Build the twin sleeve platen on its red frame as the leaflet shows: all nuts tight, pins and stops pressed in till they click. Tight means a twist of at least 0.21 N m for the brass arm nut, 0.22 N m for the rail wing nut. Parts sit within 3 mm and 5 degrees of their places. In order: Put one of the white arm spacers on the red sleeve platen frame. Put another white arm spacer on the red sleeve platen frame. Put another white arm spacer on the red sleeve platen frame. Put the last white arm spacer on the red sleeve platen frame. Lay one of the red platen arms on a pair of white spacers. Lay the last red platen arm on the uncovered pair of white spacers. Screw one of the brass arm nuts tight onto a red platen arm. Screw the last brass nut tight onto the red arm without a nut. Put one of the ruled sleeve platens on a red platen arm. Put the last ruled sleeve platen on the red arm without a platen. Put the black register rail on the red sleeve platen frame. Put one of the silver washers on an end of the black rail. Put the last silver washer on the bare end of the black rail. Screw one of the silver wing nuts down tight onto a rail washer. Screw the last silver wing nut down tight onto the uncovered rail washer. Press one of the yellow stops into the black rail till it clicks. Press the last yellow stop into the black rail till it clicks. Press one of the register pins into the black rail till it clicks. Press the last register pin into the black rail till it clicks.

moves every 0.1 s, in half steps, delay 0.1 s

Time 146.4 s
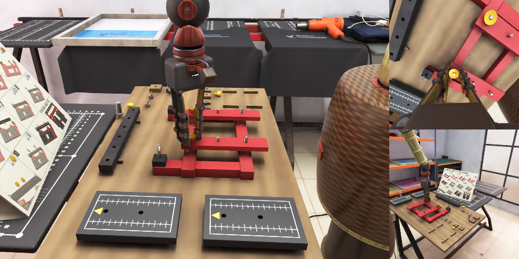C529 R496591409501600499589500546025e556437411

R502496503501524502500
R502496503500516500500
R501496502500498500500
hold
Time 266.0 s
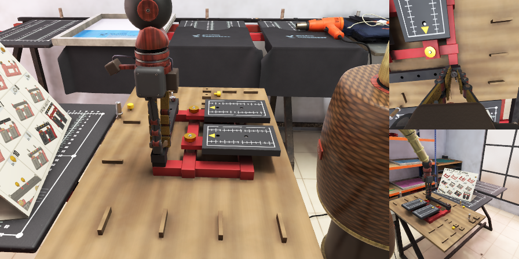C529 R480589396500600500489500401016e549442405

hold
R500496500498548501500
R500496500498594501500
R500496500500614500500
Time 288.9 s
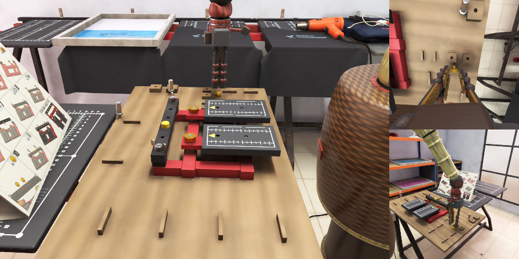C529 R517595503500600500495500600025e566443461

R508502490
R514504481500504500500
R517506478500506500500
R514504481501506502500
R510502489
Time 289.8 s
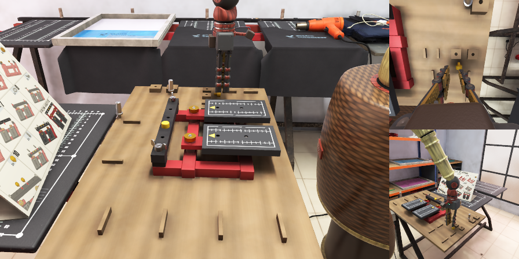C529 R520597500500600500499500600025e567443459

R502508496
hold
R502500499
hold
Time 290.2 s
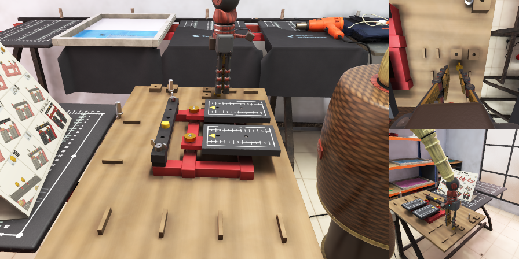C529 R520598499500600500499500600025e567444460

hold
hold
R501500497
R501504497
R502504499
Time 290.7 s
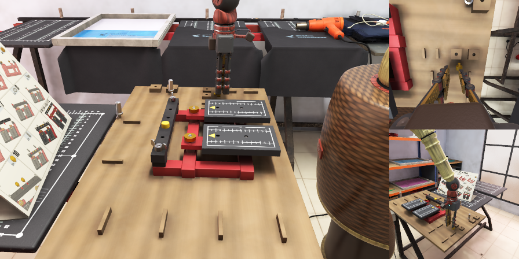C529 R520599499500600500499500600025e566444460

R502502499
R502500499
R501496497
hold
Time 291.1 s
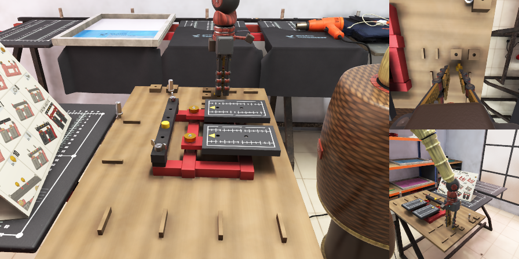C529 R520600500500600500499500600025e566445461

hold
hold
hold
hold
hold
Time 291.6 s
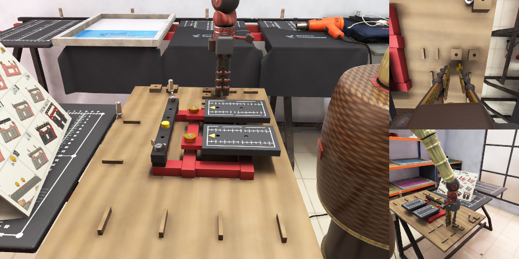C529 R520600499500600500499500600025e566445460

hold
R503498498
R503500498
hold
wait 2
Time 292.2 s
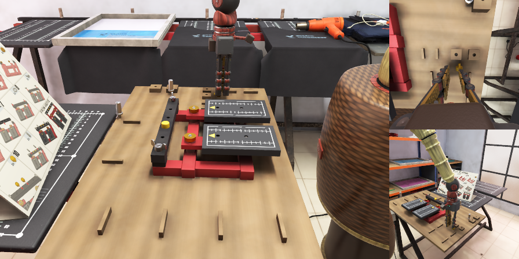C529 R520600500499600500499500600025e566445461

R501500497
R499500498
R496500498
R493498497
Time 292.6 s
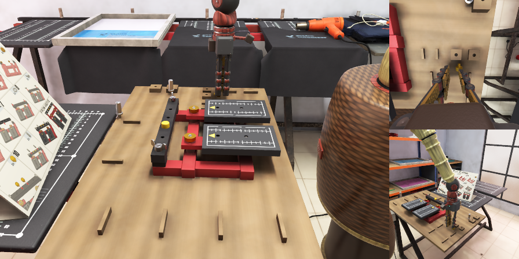C529 R520600500499600500499500600025e566445461

R491498496
R491498496
R493496497
R493496497
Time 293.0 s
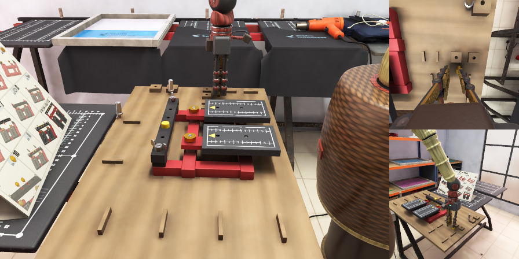C529 R518600500500600500499500600025e565445460

R493496497
R493494497500500500500
R492494498
R492494498
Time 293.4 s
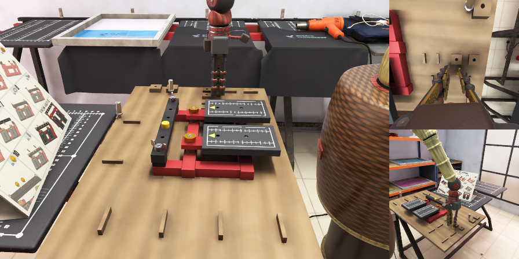C529 R516599499500600500499500600025e564446460

R492494498
R493494500
R494494499
R493496497
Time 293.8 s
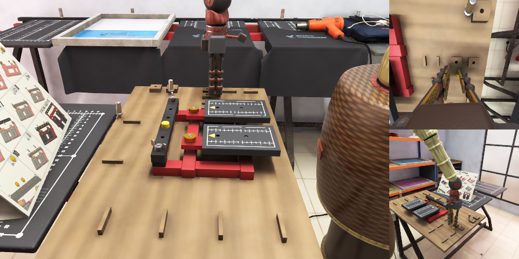C529 R514599499500600500499500600025e563446460

R493498497
R493498497
R493500497
R492500498
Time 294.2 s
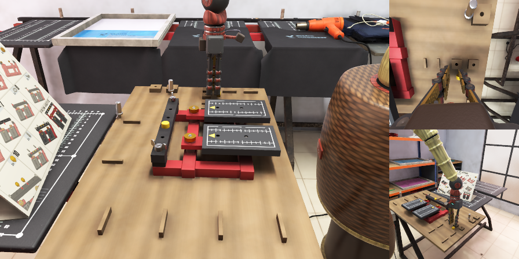C529 R512599499500600500499500600025e562447460

R494500499
R496498498
hold
hold
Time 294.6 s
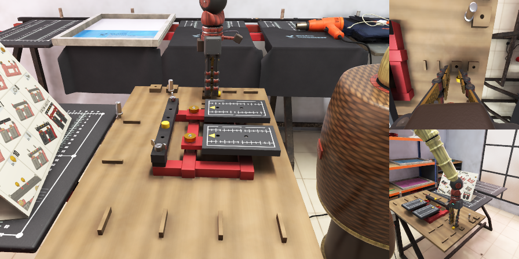C529 R511600499500600500499500600025e561447460

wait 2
R503494498
R503492498
R502490499
R502486499
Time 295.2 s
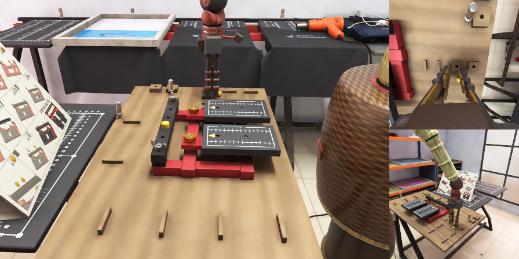C529 R512599499500600500499500600025e562447460

R502480499
R501472497
R501470497
hold
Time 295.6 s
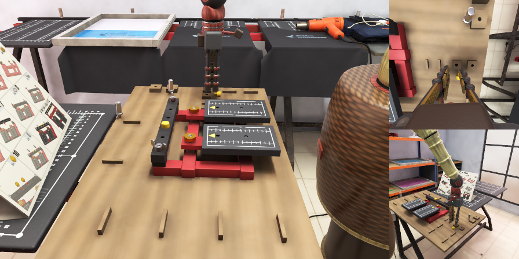C529 R511594499500600500499500600025e564444458

R503492498
hold
hold
R504496507500502500508
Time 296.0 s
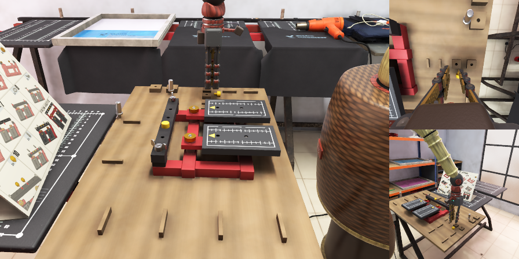C529 R512594499500600500499500600025e564444458

R508496516500504500500
R507502519500506500500
R504506514500506500500
R502504506
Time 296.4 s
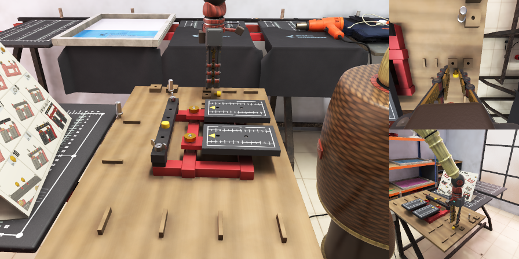C529 R513595503500600499502501600027e564445461

hold
hold
R517496497502496499500
R529496498500490500500
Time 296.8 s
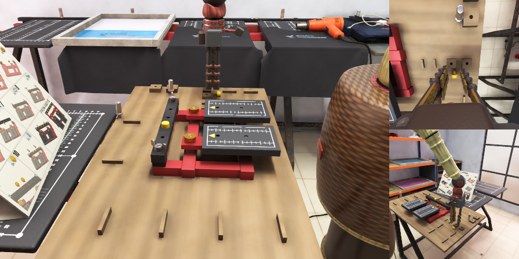C529 R514595503500600500502500600033e564445461

R532496499500488500500
R528496499501490502500
R517498497500494500500
hold
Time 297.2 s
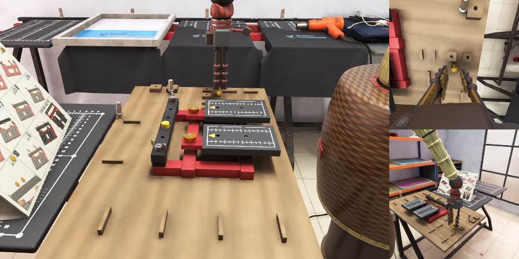C529 R519595503500600500495500600033e567443461

hold
hold
R503496498
hold
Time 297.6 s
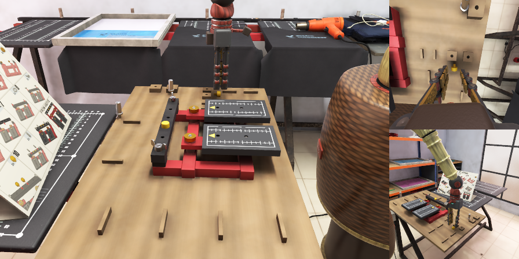C529 R519595503500600500494500600033e567443461

hold
hold
R502506499500500500496
R502518499500502500500
R503528498500504500500
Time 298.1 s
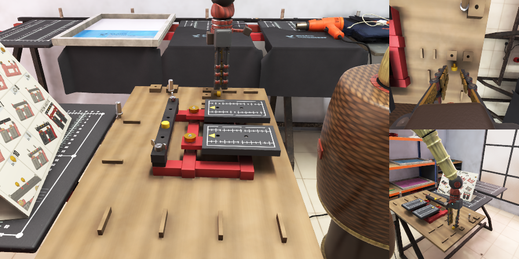C529 R519596503500600500494500600033e566445462

R503532498501506502500
R503528498501504502483
R503520498502504499500
R502508496502502499500
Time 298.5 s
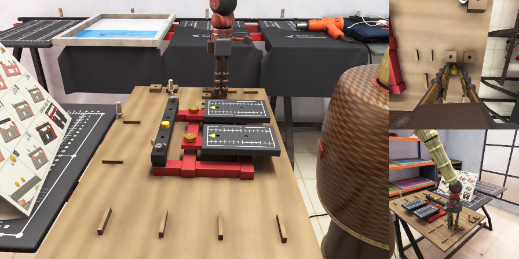C529 R519603503500600500498500600022e564449464

R502500496
hold
hold
hold
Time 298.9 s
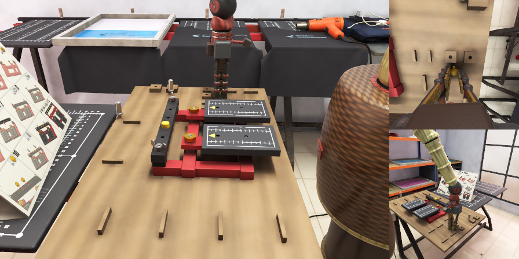C529 R519604503500600500499500600018e564449464

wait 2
R502494496
R504490495
R509486492
R515488486
R520492483
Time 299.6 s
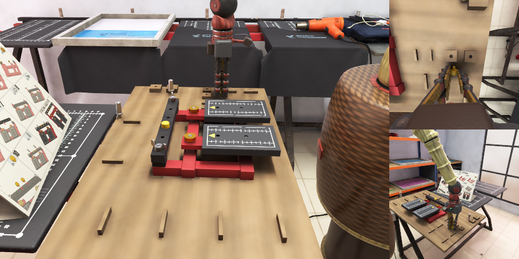C529 R521603502500600500498500600018e565447463

R523496481
R523498481
R520502480
R515502486
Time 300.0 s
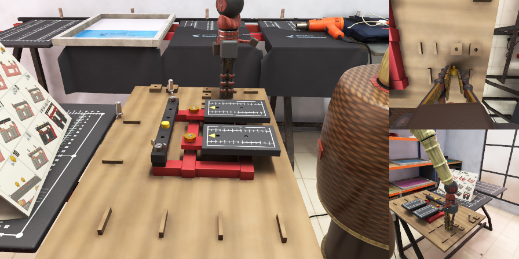C529 R525603499500600500499500600018e567445461

R511504491
R506502494
R502502496500500500510
R501498497500500500509
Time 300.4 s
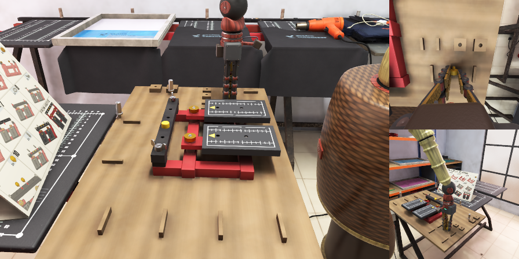C529 R527604497500600500499500600019e567445461

hold
hold
hold
hold
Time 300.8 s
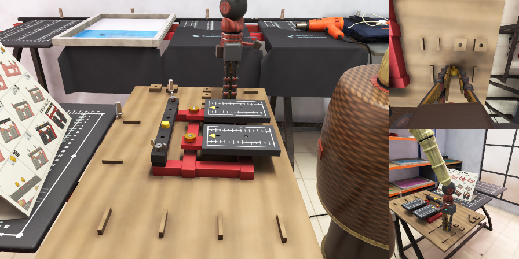C529 R526604497500600500499500600026e567446461

hold
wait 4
R502492499
R502486499
R502480499
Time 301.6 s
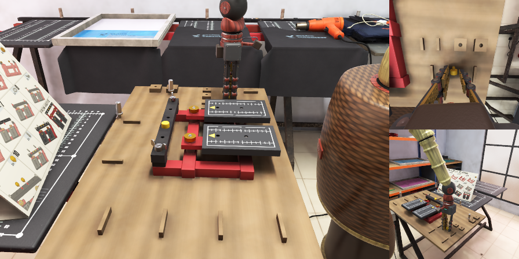C529 R526603497500600500499500600028e567445461

R502474496
R501468497
R499466498
R502474499
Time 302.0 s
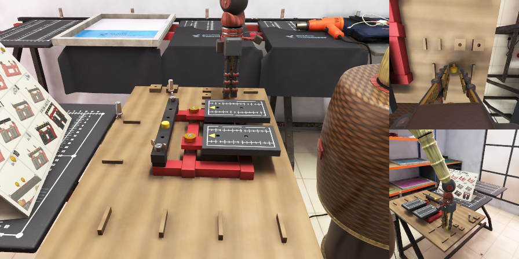C529 R527598497500600500499500600028e570441459

R502480499
hold
hold
hold
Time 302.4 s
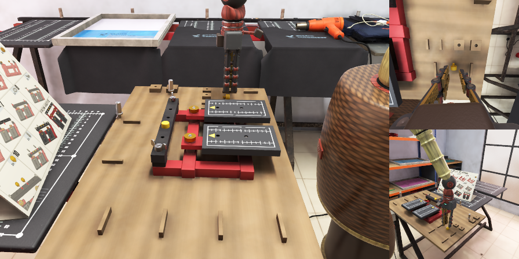C529 R527595497500600500499500600028e571440458

hold
R493492497500502500497
R485490495
R488492496500502500500
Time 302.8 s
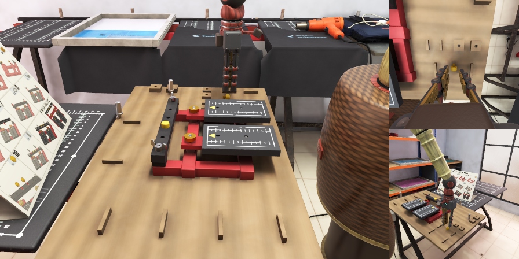C529 R525595497500600500499500600028e570440457

R496496498
hold
hold
hold
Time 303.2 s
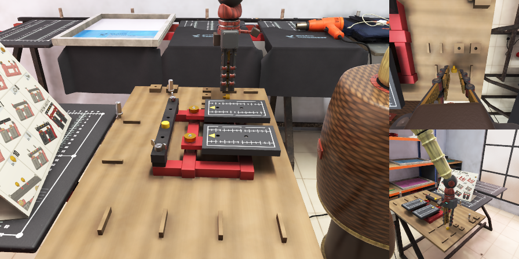C529 R524595497500600500500500600025e570440457

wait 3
R508500490
R517504482
R519506478
R516506480
